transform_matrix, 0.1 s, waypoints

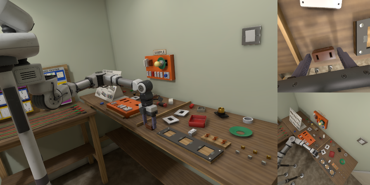R 679 -226 29, 0 0 -100, -3 -100 0, 72. Base. Camera 132 -922 465, 56 78 -26, 79 -60 -13
matrix: 1.000 -0.029 0.002 0.679 -0.029 -1.000 -0.003 -0.226 0.002 0.003 -1.000 0.029; gripper: 0.072
base: 0.000 0.000 0.000

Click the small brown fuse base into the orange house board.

matrix: 1.000 -0.021 0.005 0.678 -0.021 -1.000 0.003 -0.225 0.005 -0.003 -1.000 0.029; gripper: 0.045
